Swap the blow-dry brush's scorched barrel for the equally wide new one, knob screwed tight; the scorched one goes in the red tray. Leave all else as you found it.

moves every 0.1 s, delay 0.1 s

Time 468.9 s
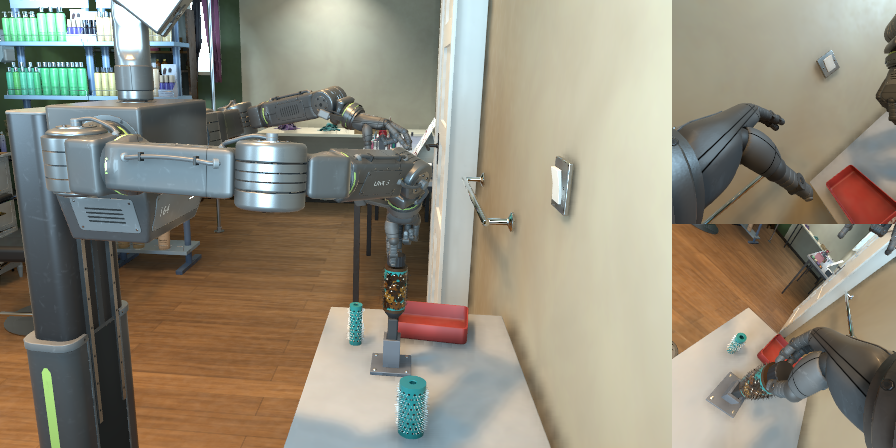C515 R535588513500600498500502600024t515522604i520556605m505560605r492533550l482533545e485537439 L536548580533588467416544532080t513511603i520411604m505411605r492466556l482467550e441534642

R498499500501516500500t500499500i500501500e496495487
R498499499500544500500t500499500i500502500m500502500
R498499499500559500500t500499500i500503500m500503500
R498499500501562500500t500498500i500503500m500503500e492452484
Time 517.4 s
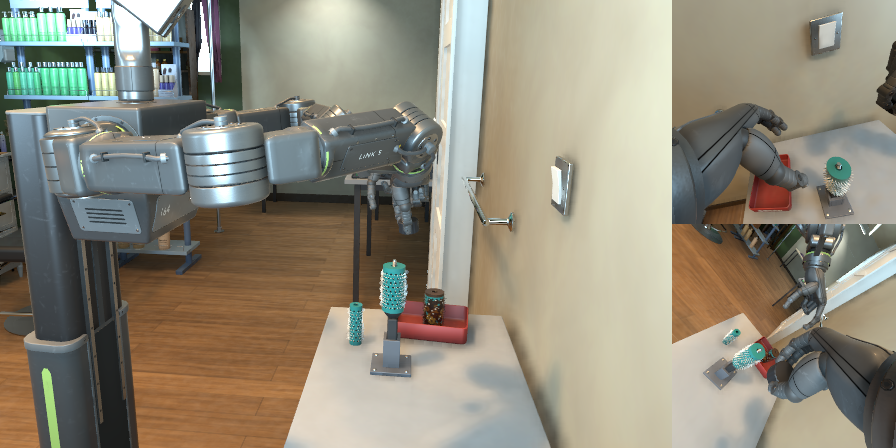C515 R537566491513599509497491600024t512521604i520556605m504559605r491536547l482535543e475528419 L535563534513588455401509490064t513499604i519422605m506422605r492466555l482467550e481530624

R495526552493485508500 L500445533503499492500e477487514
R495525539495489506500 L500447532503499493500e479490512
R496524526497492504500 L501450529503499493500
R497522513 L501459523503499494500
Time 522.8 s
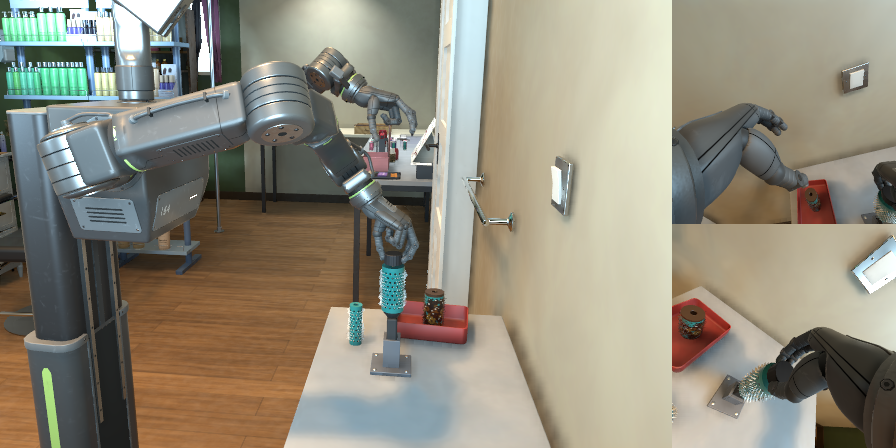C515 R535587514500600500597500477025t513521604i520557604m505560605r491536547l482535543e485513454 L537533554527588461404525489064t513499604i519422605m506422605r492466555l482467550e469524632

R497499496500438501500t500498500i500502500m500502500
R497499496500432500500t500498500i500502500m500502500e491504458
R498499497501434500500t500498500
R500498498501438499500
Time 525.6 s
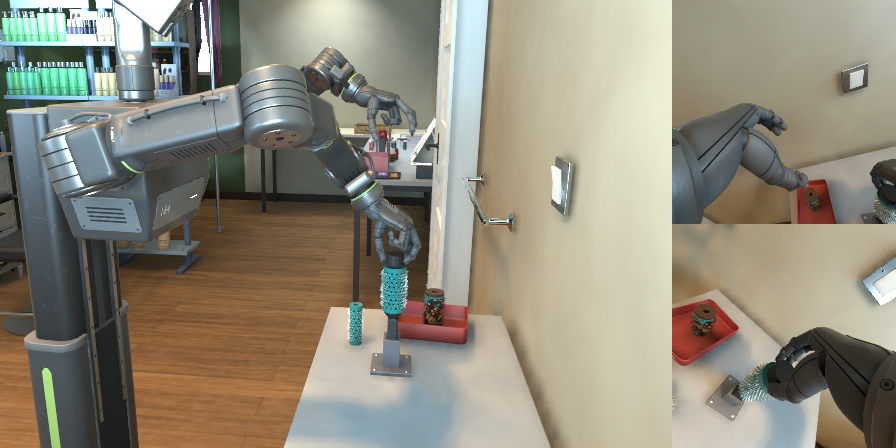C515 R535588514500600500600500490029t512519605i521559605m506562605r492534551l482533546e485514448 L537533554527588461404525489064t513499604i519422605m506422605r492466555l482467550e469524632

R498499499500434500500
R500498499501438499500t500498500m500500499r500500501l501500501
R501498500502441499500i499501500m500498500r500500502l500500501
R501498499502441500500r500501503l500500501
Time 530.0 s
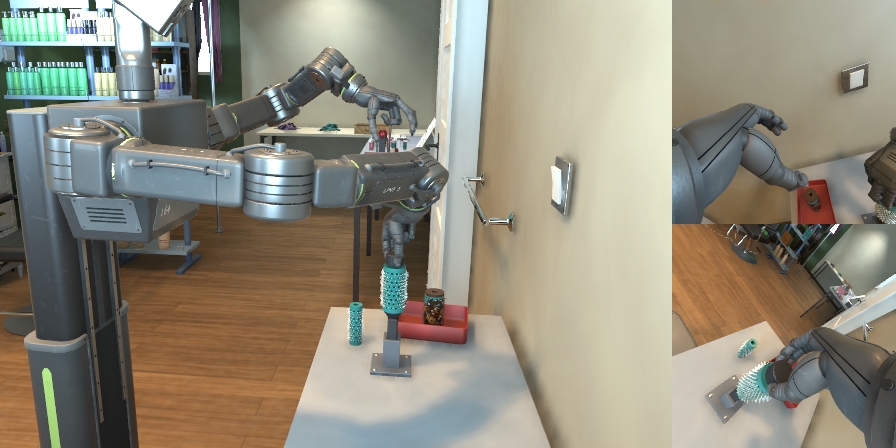C515 R535587513499600500481500598028t513518605i520559606m505560605r492534555l482532550e486539442 L537533554527588461404525489064t513499604i519422605m506422605r492466555l482467550e468523632

R498499499500561500500t502519495i499492498m500492497r500500497l500500498
R498499500501562500500t503522494i499490498m500490497l501500498
R498499501502558499500t503520494l501500498
R497499501502556499500t503520494i498490497m499489497r500500498l501501498e498460512
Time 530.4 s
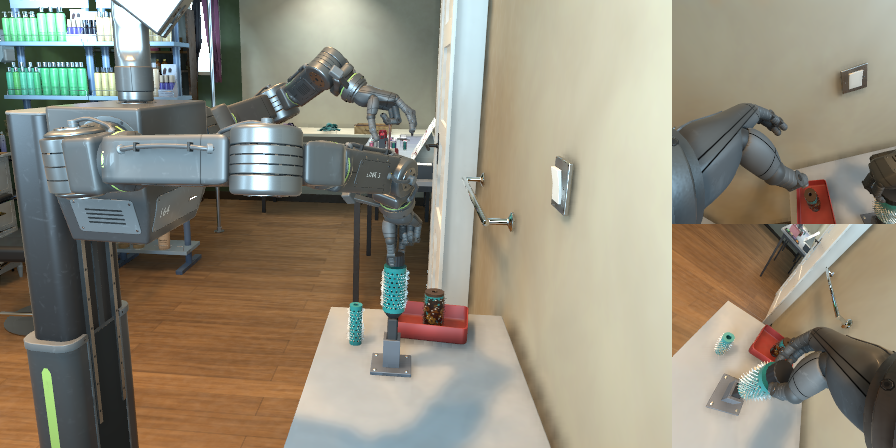C515 R535588513500600498541502591025t512520604i520557605m506559605r492534553l482533548e483528434 L537532553527588462404525489064t513499604i519422605m506422605r492466555l482467550e468523632

R498499500501557500500r500500498
R499499500501563500500r500500498l500500498
R500498499501568499500
R500498500500571498500r500500498l500500498e510496547
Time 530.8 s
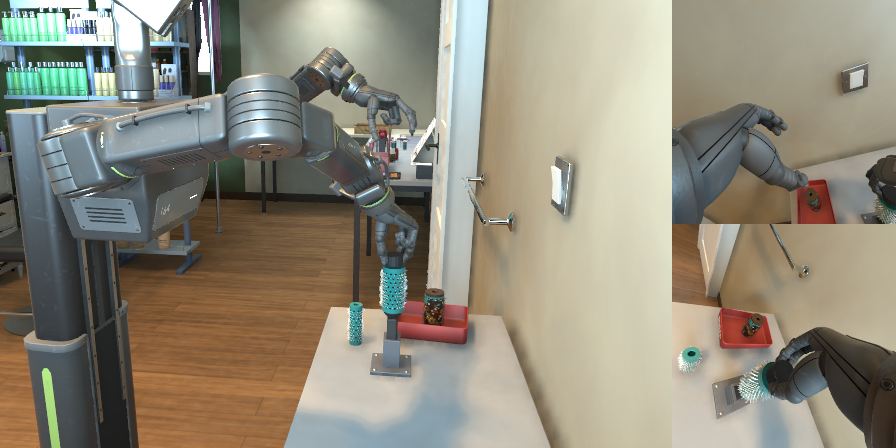C515 R535588513498600499589502546025t512520604i520557605m505559605r492534551l483534546e483517439 L537533554527588461404525489064t513499604i519422605m506422605r492466555l482467550e468523632

R500498500500563498500t502512497i499494499m500494498r500500499l500500499e508496549
R499498500499541499500t500502500i500499500m500499500r500500501l500500501
R498498500499510499500t500499500i500501500m500501500
R498499499500476500500t500499500i500501500m500501500e497498483
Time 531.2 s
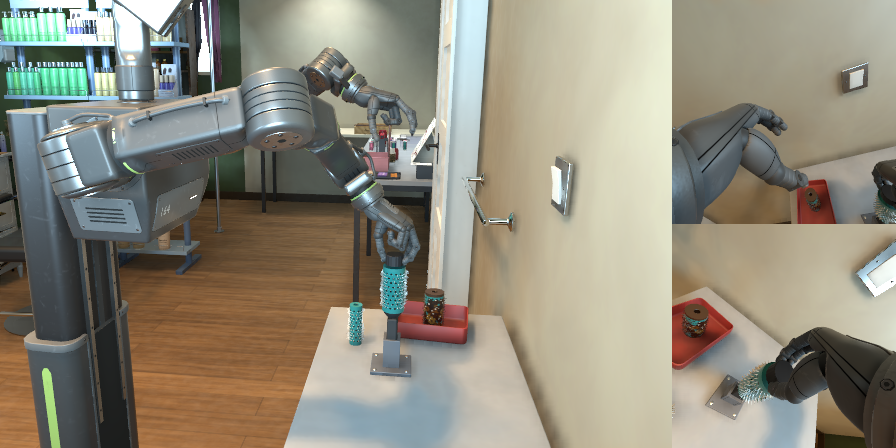C515 R535588513500600500597500477026t512520604i520557605m505559605r492534550l482533545e486515453 L537533554527588461404525489064t513499604i519422605m506422605r492466555l482467550e468523632

R498499498500450500500t501499500i500502500m500502500
R498499497500435501500t500498500i500502500m500503500
R497500498500431501500t500497500i500503500e492507461
R498499499501434500500
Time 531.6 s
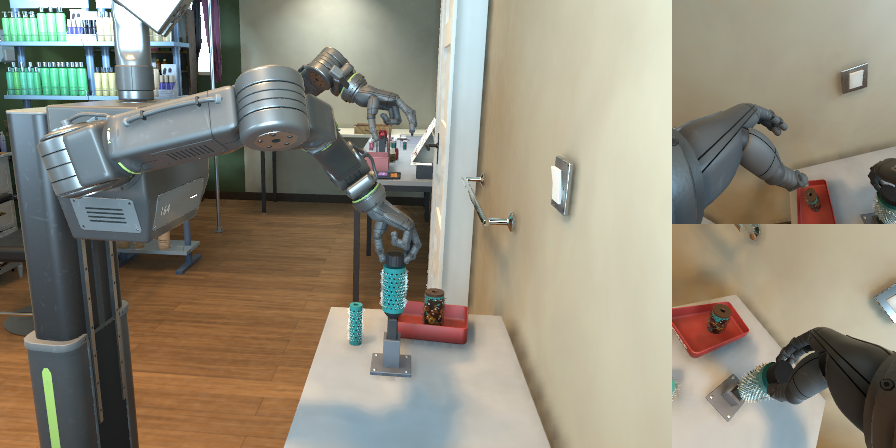C515 R535588513499600499598501518031t513518605i520560605m505562605r492534551l482533546e484515444 L537532553527588461404525489064t513499604i519422605m506422605r492466555l482467550e468523632

R499499499502438499500m500500499
R501498500502441499500i500501500r500500502l500500501
R501498499502441499500m500499500l500499502
R500499498502439500500i500501500m500500501
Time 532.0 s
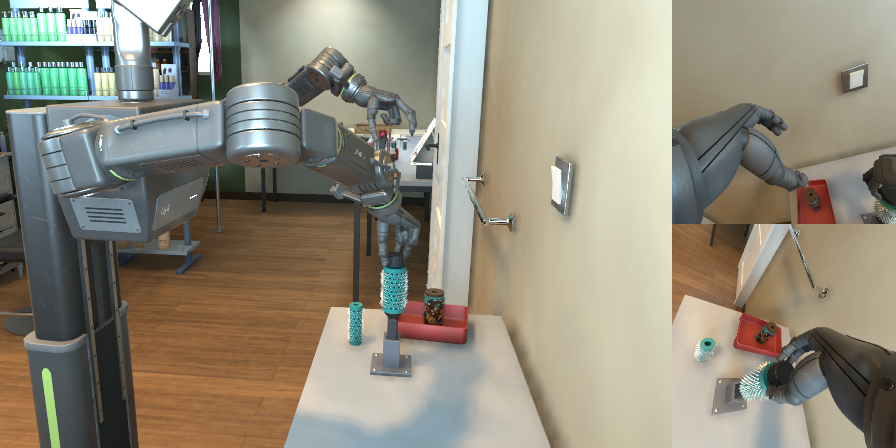C515 R534588513499600498566502575034t512515604i520562605m505563605r492534551l482533546e483521435 L537533554527588461404525489064t513499604i519422605m506422605r492466555l482467550e468523632

R499499498502434501500r500500502l500500501
R497499499502441500500t500505500i500495500m500496500r500500503l500500502
R497499501502462500500m500495500
R497499500501494500500t500505500i500494500m500495500
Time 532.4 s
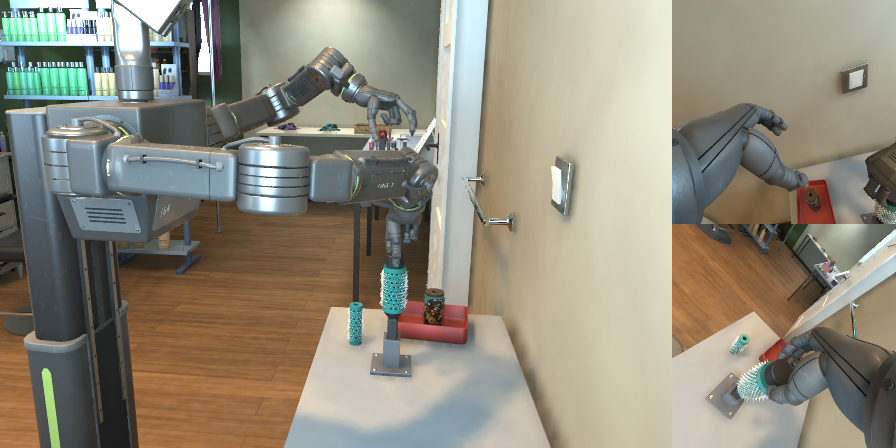C515 R535588513500600499493501600033t512516604i520562605m505562605r492534554l482533549e485537440 L537533553527588462404525489064t513499604i519422605m506422605r492466555l482467550e468523632

R498500499500529500500i500499499m500499499e495487480
R498500498499552499500t501512497i499496498m500496498r500500498l501500499
R498499498500561499500t502520495i499493498m500492497l501500498
R498498500501561499500t502520494i499492498m500490497r500500497
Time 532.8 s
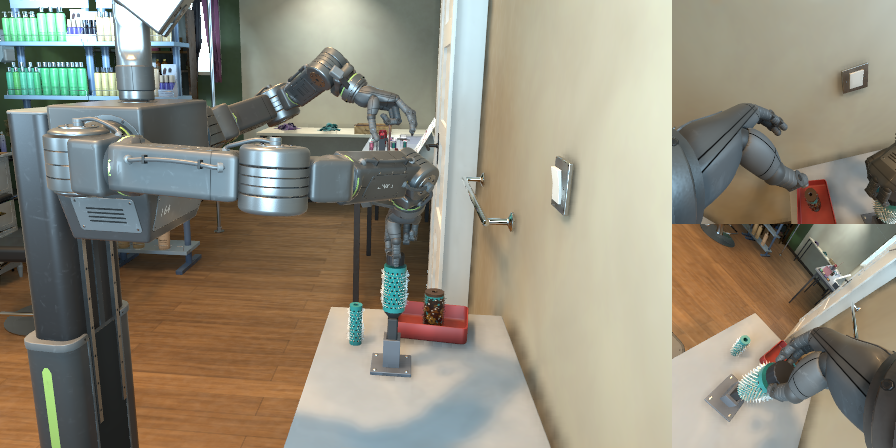C515 R535588513500600498508502600027t512519605i520557605m505560605r492534555l482533550e485535437 L537533553527588461404525489064t513499604i519422605m506422605r492466555l482467550e468523632

R498498501502558499500t502519494i499491498m500489496l501500498
R498499501502556500500i499490498m500488496r500500498l501500498e498463512
R498499500502558500500r500500498
R499498500501564499500t503519494r500500498l500500498
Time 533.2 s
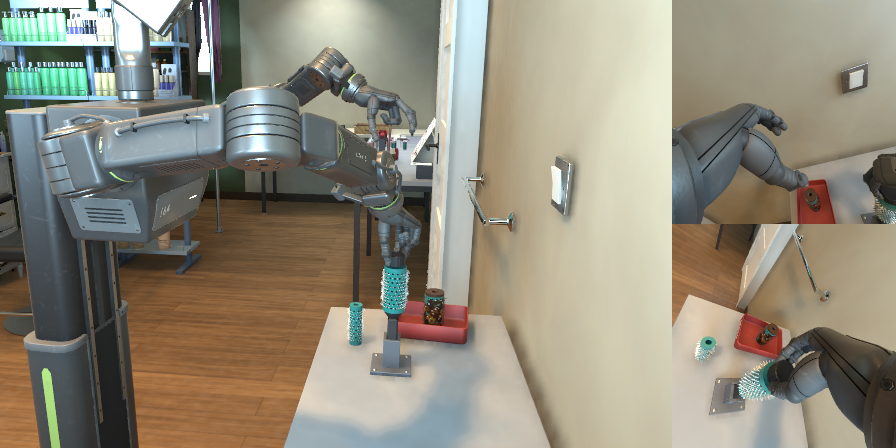C515 R535588513500600499569501572024t512521604i520556605m505559605r492534552l483533547e482519436 L537533554527588461404525489064t513499604i519422605m506422605r492466555l482467550e468523632

R500498500501569499500
R501498500500571498500r500500498l500500498e510495549
R500498500500561499500t502511497i499495499m499494498r500500499l500500499
R499498500499538499500t500501500i500499500m500499500r500500501l500500501
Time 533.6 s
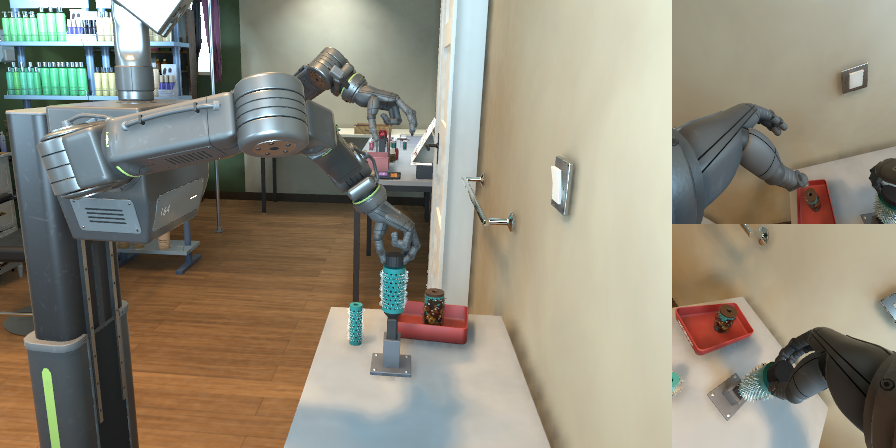C515 R535588513499600500599501515024t512521604i520556605m506559605r492534551l483533545e485516446 L537533553527588462404525489064t513499604i519422605m506422605r492466555l482467550e468523632

R498498499499507500500t500499500i500501500m500501500e500496508
R498499498500472500500t500499500i500502500m500502500
R497499498500447500500t500499500i500502500m500502500
R497499498500434500500t500498500i500503500m500503500e491503456
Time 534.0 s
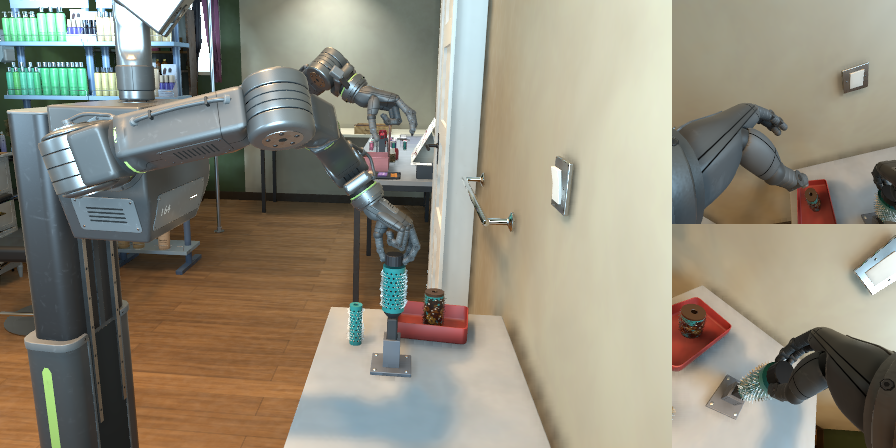C515 R535588514500600500599500484028t512518604i521557605m505561605r492534551l482533546e485515451 L537533554527588461404525489064t513499604i519422605m506422605r492466555l482467550e468523632

R497499498500432500500t500497500m500503500
R498499499501435500500
R500498499501439500500m500499500
R501498499502441499500i500502500
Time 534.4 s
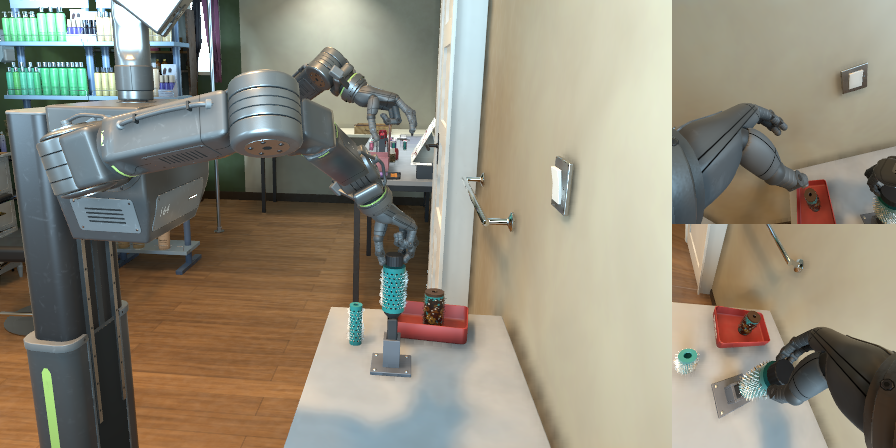C515 R534588513499600498583502556034t512516604i521560605m505564605r492534551l482533546e483516438 L537532553527588462404525489064t513499604i519422605m506422605r492466555l482467550e468523632

R501498499502441499500r500500502l500500501
R500499498502438500500i499502500r499500503
R499499498502434500500l500500501
R498499499503443500500t501505500i499495500m500495500r500500503l500500503
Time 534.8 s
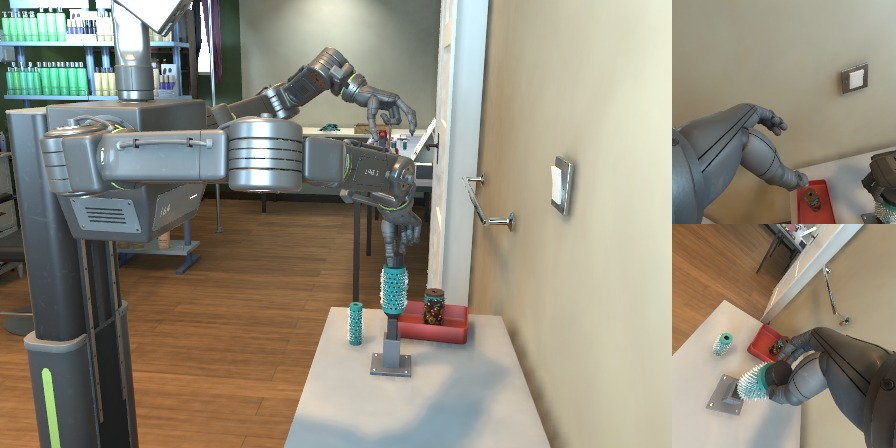C515 R535588513500600498528502596034t512515604i520562605m505563605r492533553l482533547e484531435 L537532553527588462404525489064t513499604i519422605m506422605r492466555l482467550e468523632

R497499501i500495500
R497500500501485500500i500495500m500495500
Rt500504499i500499499m500499499
Rt500512497i499496498m500496498r500500498l500500499
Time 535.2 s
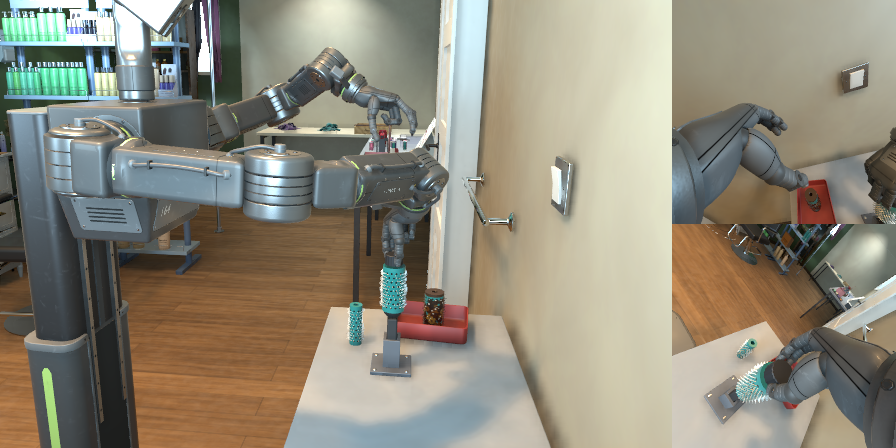C515 R535588513500600500479500598029t513517605i520559606m505559606r492533556l482533550e486539443 L537533554527588461404525489064t513499604i519422605m506422605r492466555l482467550e468523632

Rt501520495i499492498m500492497l501500498
R499499500t501520494i499490498m500491497r500500497
Rm500490497l501500498
R498499500500504500500t501520495i499489498r500500498l500500498
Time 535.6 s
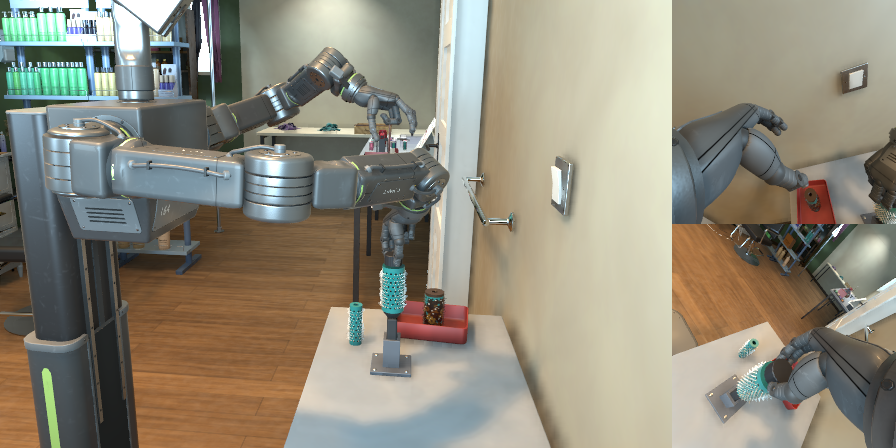C515 R535588513500600500479500598026t513520604i520559605m505559605r492533554l483533548e486539443 L537532553527588462404525489064t513499604i519422605m506422605r492466555l482467550e468523632

R499499499500523500500r500500498l500500498e495490482
R499499499499545500500r500500498l500500498
R499500498499559499500
R498499499501563499500t503520494r500500498l500501498
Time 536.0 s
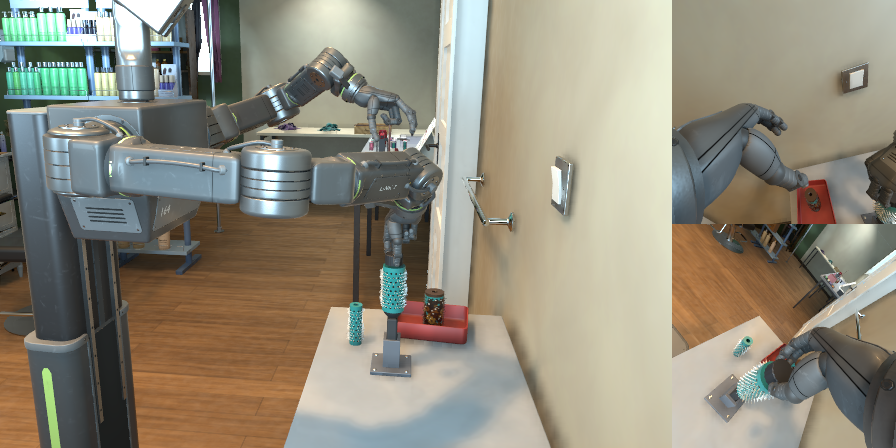C515 R535588513500600499500501600026t511520604i520558605m506558605r492533551l482533546e485536438 L537533554527588461404525489064t513499604i519422605m506422605r492466555l482467550e468523632

R497499500502561499500
R497500501502558500500e497457509
R498500501501558500500r499501498l500501499 Le503503499
R499499500501563500500
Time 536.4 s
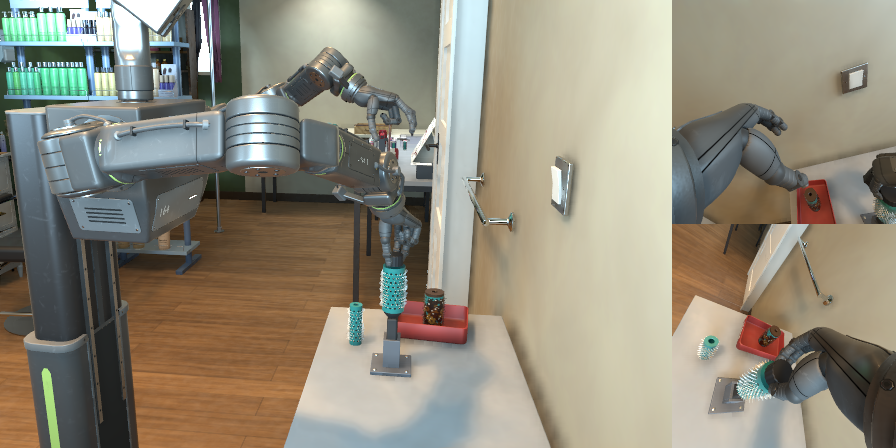C515 R535588513500600499566501575026t511520604i520557605m506558605r492533549l482534544e482521435 L537532553527588461404525489064t513499604i519422605m506422605r492466555l482467550e468523632

R500499500500568499500
R500499500500571498500t505520494r500501499l500501499
R500499500500564498500t503513497i499494498m499493498e509497549
R499499500500543499500t501503500i500498500m500498500l500500501
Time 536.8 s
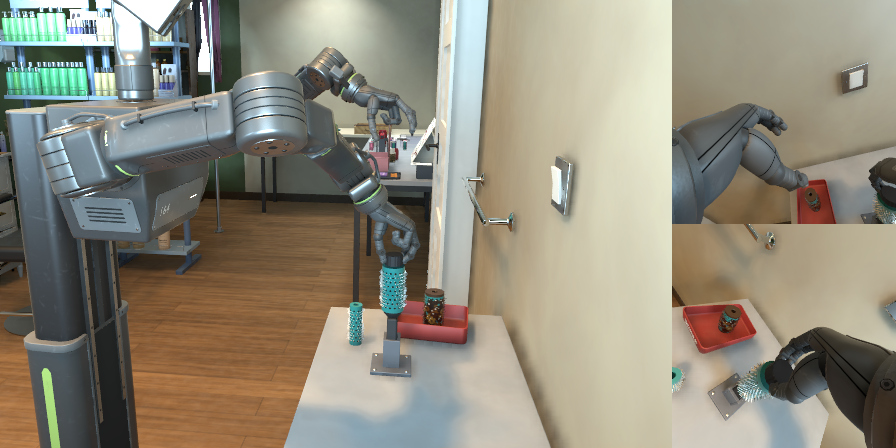C515 R535588513499600500599501511026t511520604i520557605m506558605r491534548l482535543e484516445 L537532553527588462404525489064t513499604i519422605m506422605r492466555l482467550e469524632

R499499500499514499500t500499500i500501500m500501500r500499501l500499501
R498499499499479500500t500499500i500501500m500502500
R498500498499452500500t500499500i500502500m500502500e494501466
R498500498500436501500t500498500i500503500m500502500
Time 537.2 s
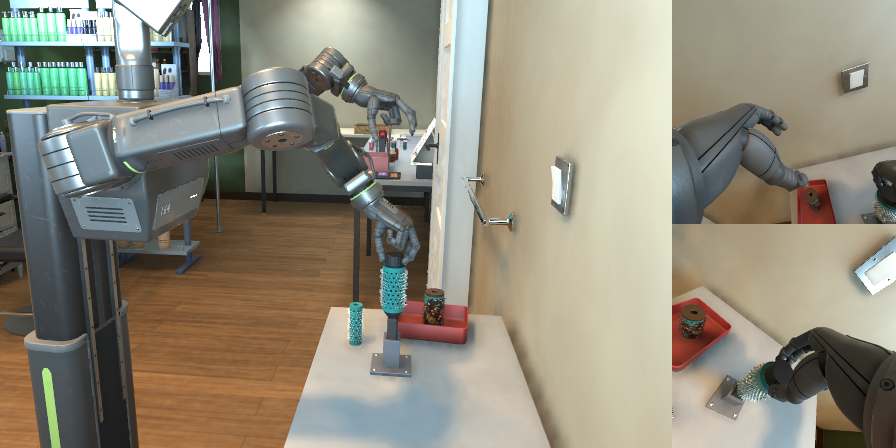C515 R535588514500600500599500483029t511518605i520559606m506560605r492534548l482534544e485515451 L537533554527588461404525489064t513499604i519422605m506422605r492466555l482467550e469524632

R497500498500432500500t500497500i500504500m500503500e491505461
R498499499501435500500i500503500
R499498499501439499500m500501500r500500501l501500501
R501497500502440499500t501500500r500500502l500500501e501547480
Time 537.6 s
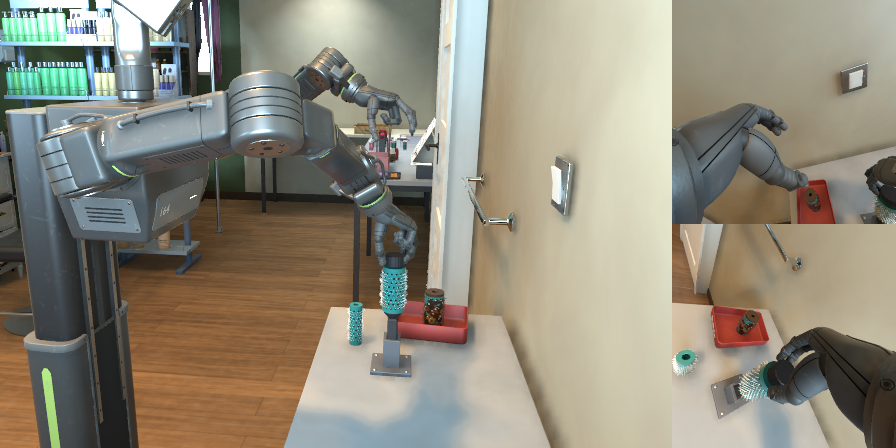C515 R534588513499600498584502555035t511515605i521563606m506563605r492534548l482534544e483516439 L537532553527588462404525489064t513499604i519422605m506422605r492466555l482467550e469524632

R501498499502439500500r500501504l501498502
R500499498502435501500t501501500r500500504l500499504
R498500497502432501500r500499503
R497499499503442500500t501501500i499494500m500495500r500500504l500500504e510525534
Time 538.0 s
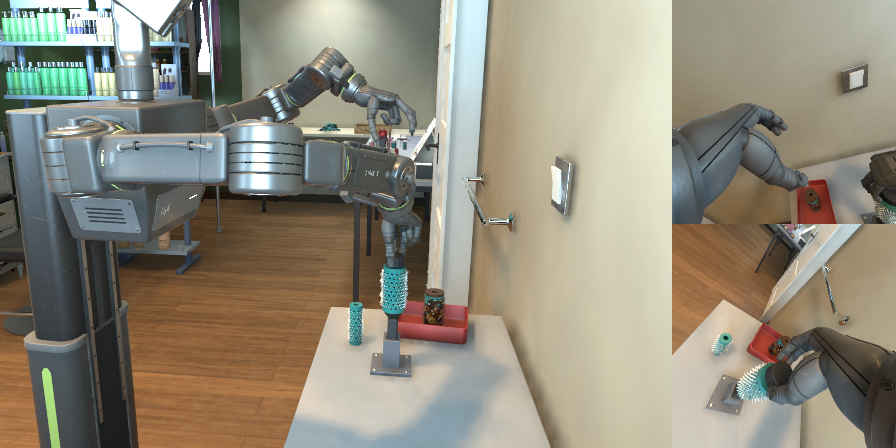C515 R535588513500600498529502596036t512515605i521563606m506563605r492534552l482533546e484532435 L537532553527588462404525489064t513499604i519422605m506422605r492466555l482467550e469524632

hold
R498498500501498499500i500494500m500495500
R498499499499531499500t500504499i500498499m500499499
R499499498499554500500t501513498i499495499m500496499r500500498l500500499e491472471
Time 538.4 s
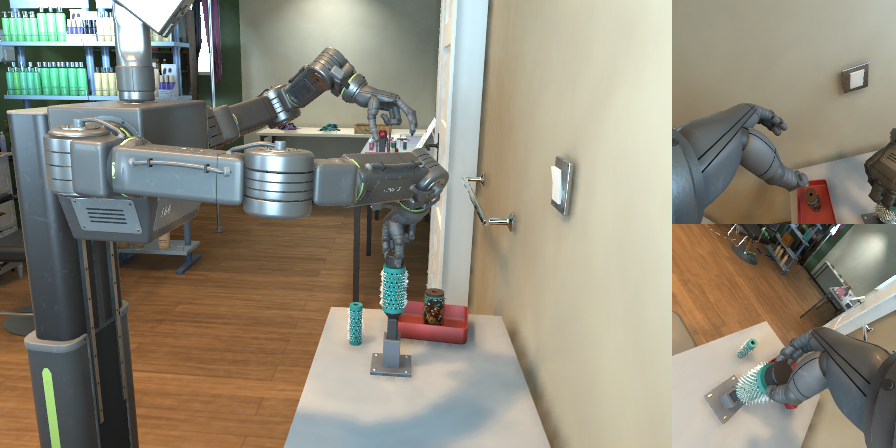C515 R535588513500600500480500598031t512516605i520558606m506559605r492534555l482533550e486538442 L537533554527588461404525489064t513499604i519422605m506422605r492466555l482467550e469524632

R498499499500563500500t502519496i499492498m499493497l501500498
R498499500502564499500t503521494i499490497m499490496r500500497e492436497
R497499501502560499500t503520495m499489496l501500498e494438512
R497499501502557500500t502520494i498489497m500488496r500500498l500500498e498460517
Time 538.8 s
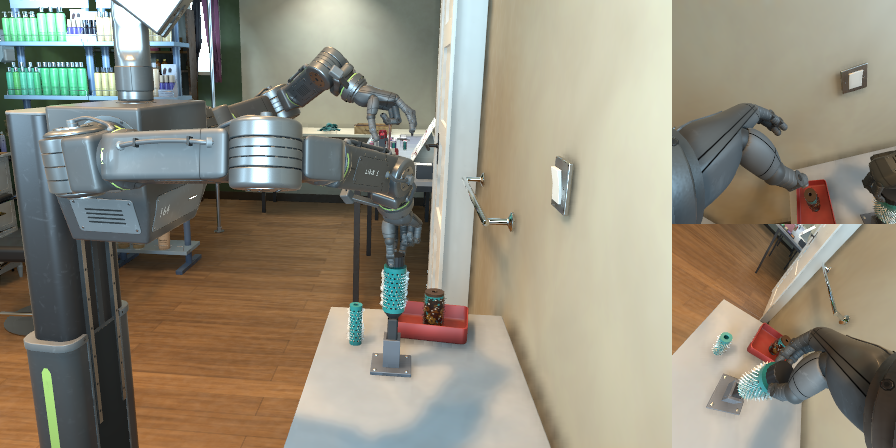C515 R535588513500600498546502589026t512519604i520557605m505559605r492534554l483533548e483525435 L537532553527588462404525489064t513499604i519422605m506422605r492466555l482467550e469524632

R498499500501559500500r500500498l500500498e503492515
R500499499501564499500r500500498l500500498
R501498499501569498500
R501498499501571498500t503518495i499491497m499490496r500500498l500500499e510499548
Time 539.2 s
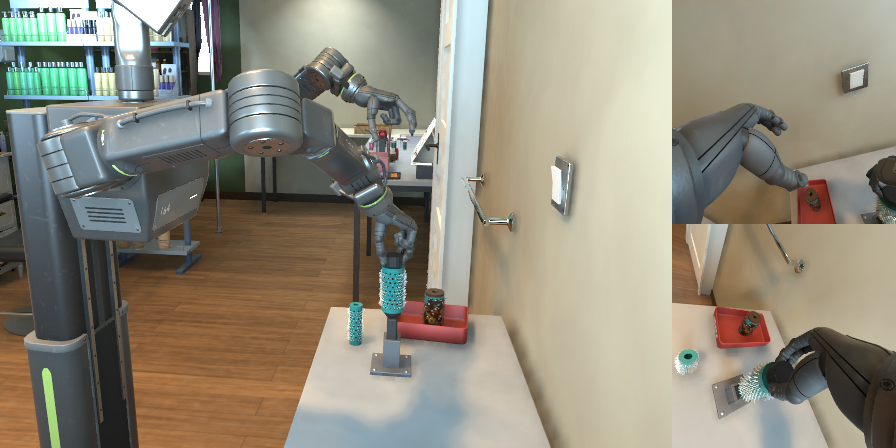C515 R534588513498600499587502549025t512520604i520556605m505558605r492534551l482533546e483516440 L537533554527588461404525489064t513499604i519422605m506422605r492466555l482467550e469524632

R500498500500555499500t501508499i499496499m500495499r500500499
R499498500499530499500t500499500i500501500m501500500r500500501l500500501
R498499500499495500500m500501500
R498499498500464500500t500499500i500502500m500502500e496500475
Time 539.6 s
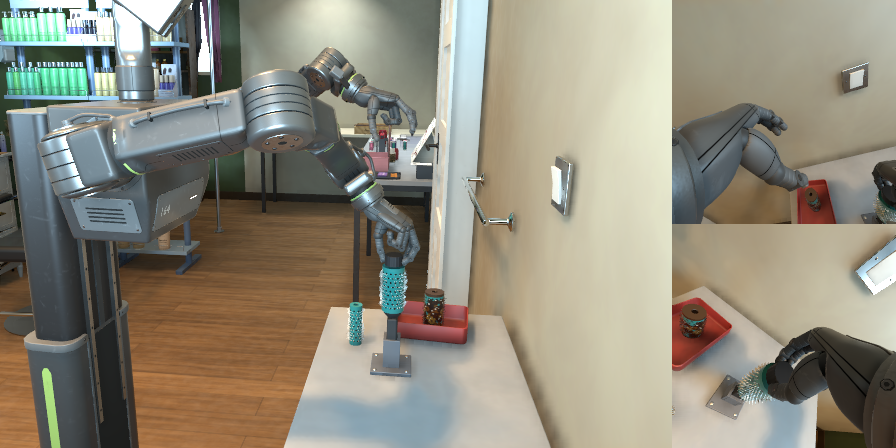C515 R535588514500600500597500477027t511518605i520556605m505559605r492534550l482533545e486516452 L537533554527588461404525489064t513499604i519422605m506422605r492466555l482467550e469524632

R497499497500443500500t500499500i500502500m500502500
R497499498500433500500t500498500i500503500m500503500e491503459
R497499499500433500500m500501500
R498499499501436500500
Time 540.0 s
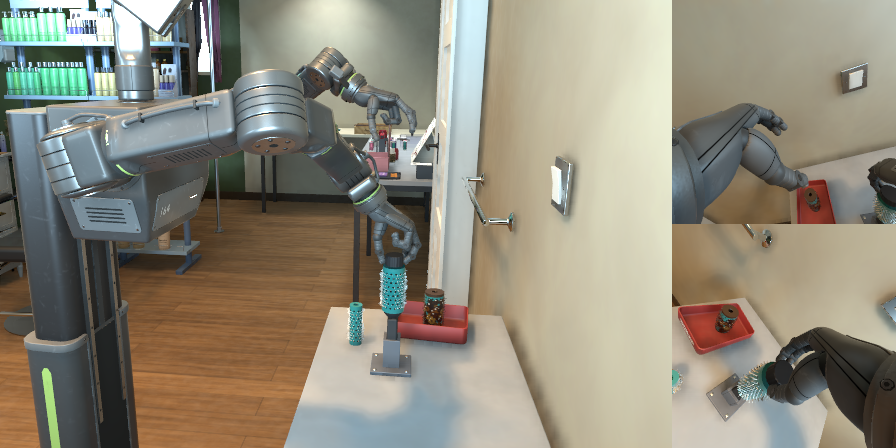C515 R535588513499600499596501528032t511516604i520559605m506562605r492534551l482533546e484516442 L537532553527588462404525489064t513499604i519422605m506422605r492466555l482467550e469524632

R500499500501440500500
R501498499502440500500i500501500e503553486
R500498499502437500500i500502500r500500501l500500501
R499499497503433500500t501500500m500501500r500500502
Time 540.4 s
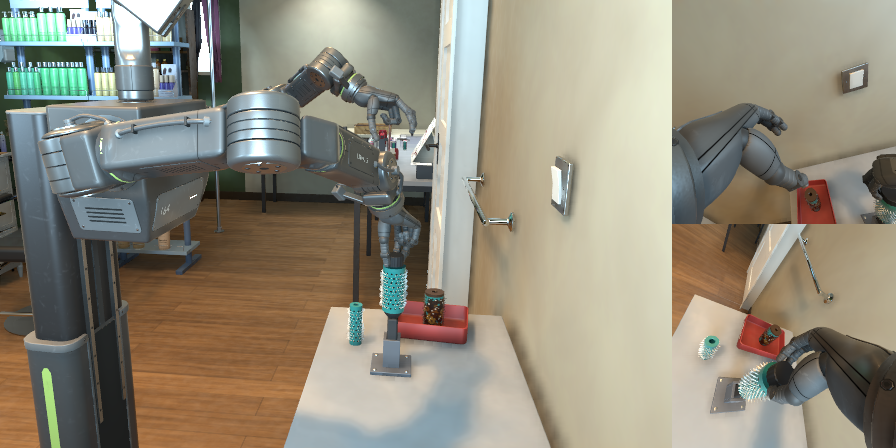C515 R535588513499600497553503585033t511515604i520560605m505562605r492534551l482533546e483524435 L537532554527588461404525489064t513499604i519422605m506422605r492466555l482467550e469524632

R498499498503434500500t501504500i500497500m500497500r500500504l500500504e511537534
R497499500503453500500t501505500i500495500m500495500
R497499501502480500500t501505500
R498499500500516500500t500501500i499500500m500499500e497492489
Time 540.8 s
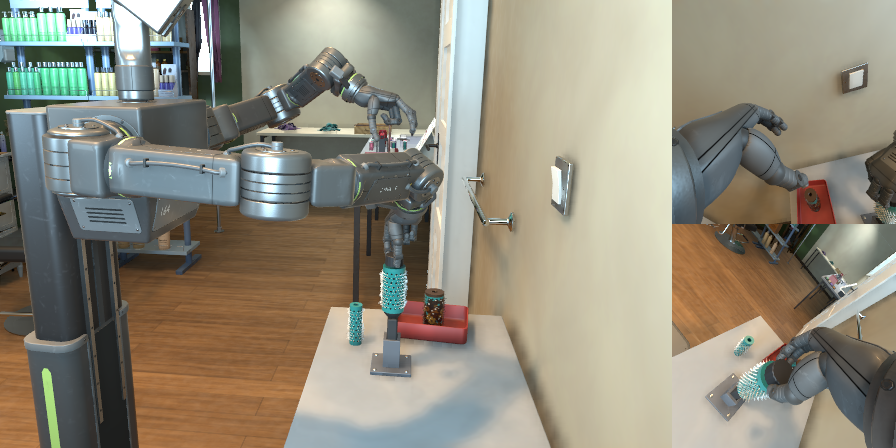C515 R535588513500600500485500599030t512518604i520559605m505560605r492534555l482533550e486539441 L537533553527588462404525489064t513499604i519422605m506422605r492466555l482467550e469524632

R499500499499544499500t500509498i499497499m500497498r500500499l500500499
R499499498499560499500t501517495i499494498m500494497r500500497l501500498
R498499500501564499500t502522494i499491498m499491497e492444488
R498498501502562499500t502519495m499490497l501500498
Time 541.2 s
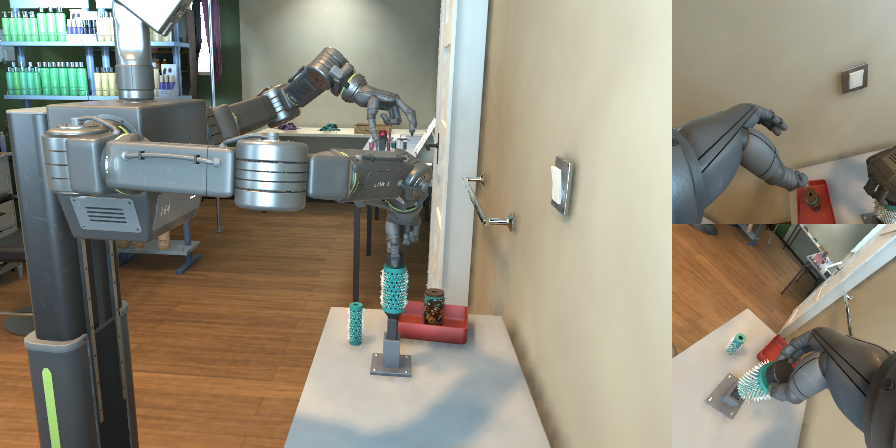C515 R535588513500600498519502598026t512520604i520558605m506559605r492534554l482533549e484533436 L537532553527588461404525489064t513499604i519422605m506422605r492466555l482467550e469524632

R497499500502558500500t502519495i499490498m499489497r500500498l501500498e496448515
R497499500501557500500r500500498e500478514
R499499500501562500500r500500498l500500498e506501518
R501498499501567499500r500500498l500500498
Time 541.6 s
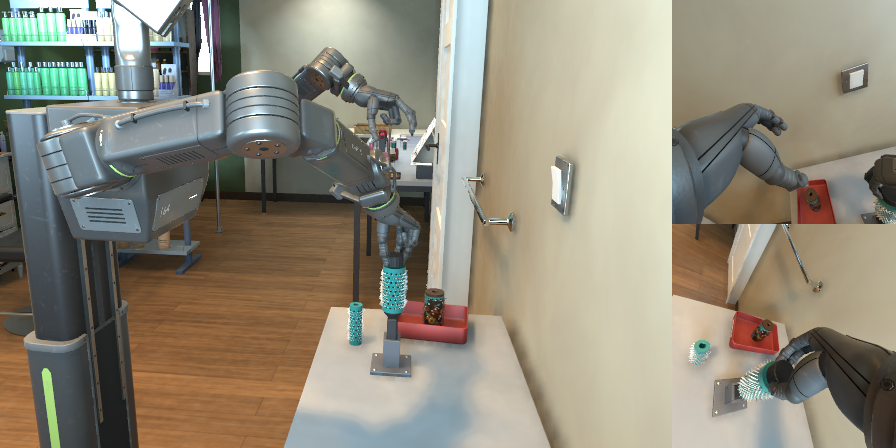C515 R535588513499600499572501569025t512521604i520557605m505559605r492534552l483533547e482516438 L537533554527588461404525489064t513499604i519422605m506422605r492466555l482467550e469524632

R501498499501571498500e511503542
R500498500500565498500t502513497i499495499m500493498e509498548
R499498501499543499500t500503500i500499500m500498500r500500501l500500501
R498498500499514499500t500499500i500501500m500501500
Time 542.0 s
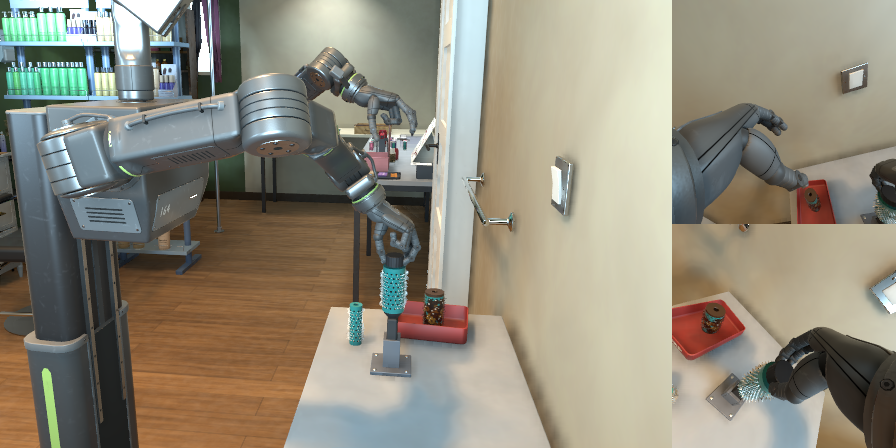C515 R535588513499600501600501492025t511520604i520557605m505559605r492533550l483533545e485517449 L537533553527588462404525489064t513499604i519422605m506422605r492466555l482467550e469524632

R498499498500478500500t500499500i500501500m500501500
R498499497500452500500t501499500i500502500m500502500e494500466
R498500497500436501500t500498500i500503500m500502500
R497499498500432500500t500497500m500503500
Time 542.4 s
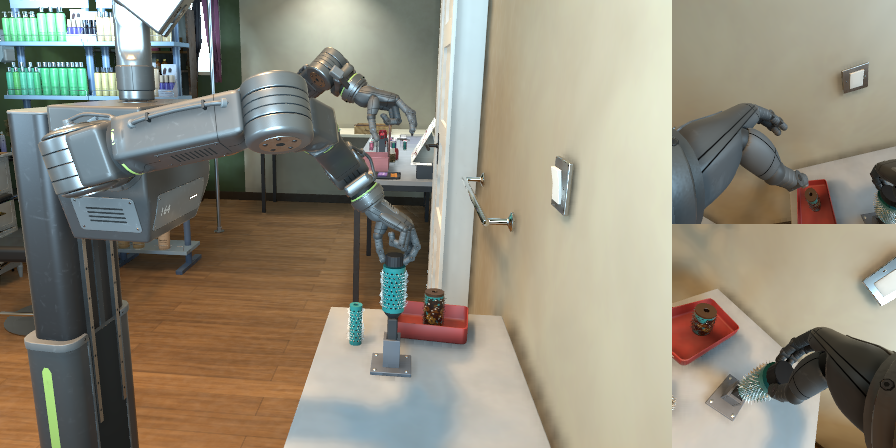C515 R535588514500600500600500490029t511518604i520558605m505560606r492533551l482533546e485516447 L537533554527588461404525489064t513499604i519422605m506422605r492466555l482467550e469524632

R497499499501434500500
R499498500502439500500
R501498500502440499500i500501500m500499500e500544481
R501498499502439500500t501500500r500500502l500500501
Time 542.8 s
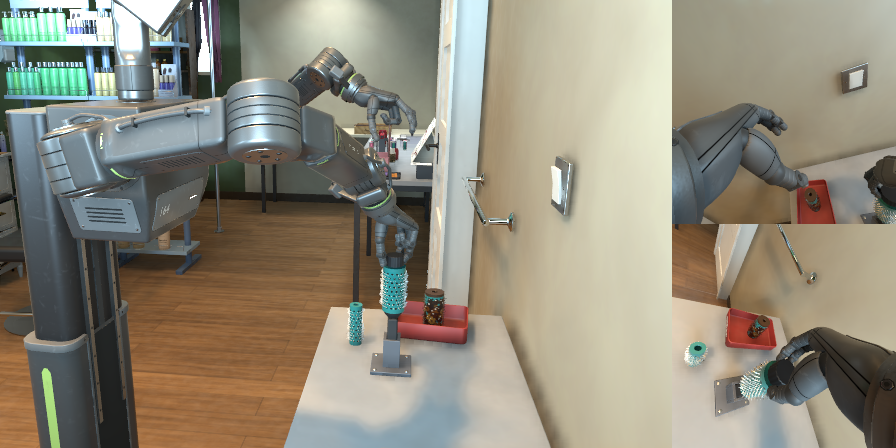C515 R534588513499600498573502568034t511515604i520561605m505564606r492533551l482533546e483519436 L537532553527588461404525489064t513499604i519422605m506422605r492466555l482467550e469524632

R500499498502435500500m500499500r499500503
R498499498502432501500i500501500l500500501
R497499500503442500500t501505500i500495500m501495500r499500503l500500503e511525536
hold
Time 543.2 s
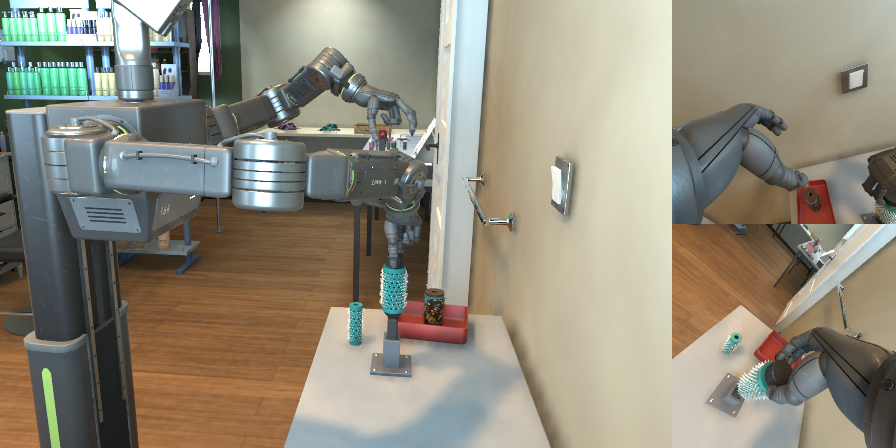C515 R535588513499600498519502598034t512515604i520562605m505562606r492533553l482533547e485536437 L537532553527588462404525489064t513499604i519422605m506422605r492466555l482467550e469524632

Rt500505500i500495500m500494500
Rt500505499i499499499m500498499
Rt500513497i499496499m500495498r500501498l500500499
Rt501521494i499492498m500492496r500500497l501500498
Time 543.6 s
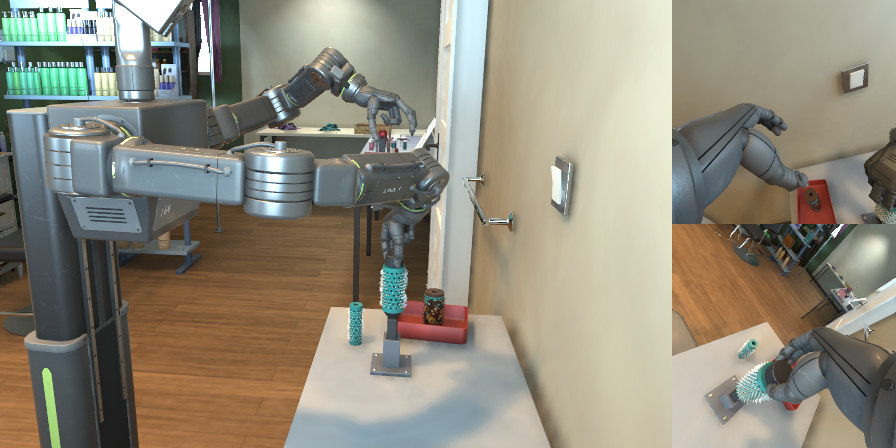C515 R535588513500600500479500598029t513517605i520558605m505559606r491533555l482533550e486539443 L537533554527588461404525489064t513499604i519422605m506422605r492466555l482467550e469524632

Rt501521494i499490498m500490496
Rt500521494i499489497m499488496r500500498l501501498
Rr500500498l501500498
Rr500500498
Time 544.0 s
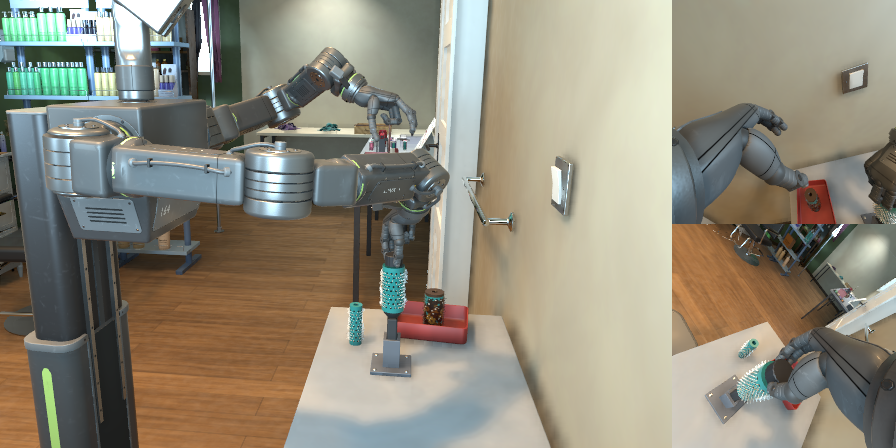C515 R535588513500600500479500598026t513519604i520558605m505559605r491533553l482533548e486539443 L537533553527588461404525489064t513499604i519422605m506422605r492466555l482467550e469524632

R499499499500513500500t501521494m500490496r500500498l500500498
R499499499499535500500
R499499499499554499500r500500498l500500498e491472470
R498499499500563499500
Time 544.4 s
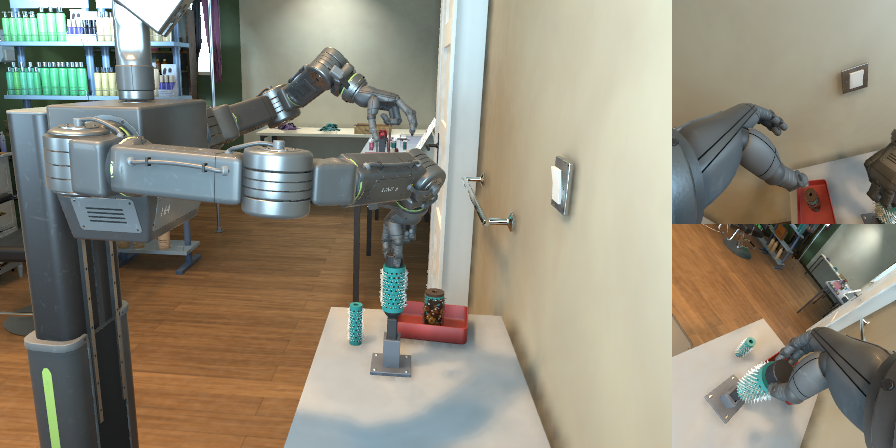C515 R535588513500600499493501600026t512519604i521557605m505558605r492533550l482533545e485537440 L537533554527588461404525489064t513499604i519422605m506422605r492466555l482467550e469524632

R497499500502563499500e492437496
R497499500502560500500t504521494m500489496r500501498l500501499e494439511
R497499500502557500500e498461516
R499499500501559500500
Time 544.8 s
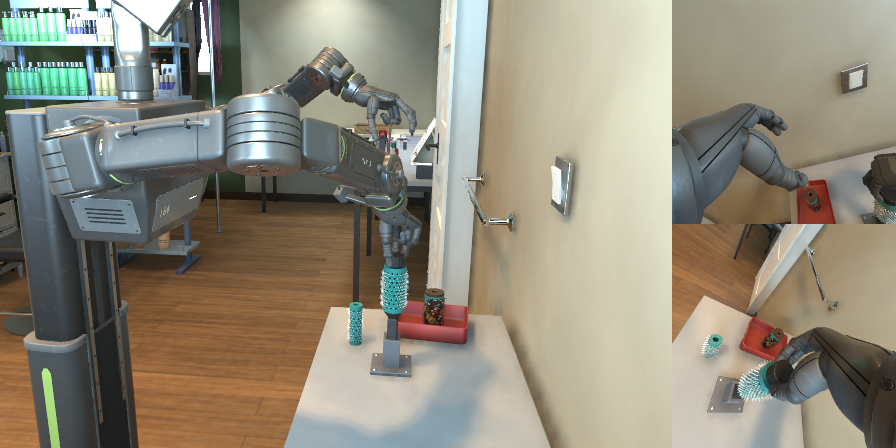C515 R535588513500600498553501585026t511519604i521557605m505559605r492533549l482533544e483519436 L537532553527588462404525489064t513499604i519422605m506422605r492466555l482467550e469524632

R500499499501564499500
R501499499501569498500
R500499500500571498500t504520495i498493499m500490497r500501500l500501499e509497549
R500499500500555499500t502509498i499497499m500495498
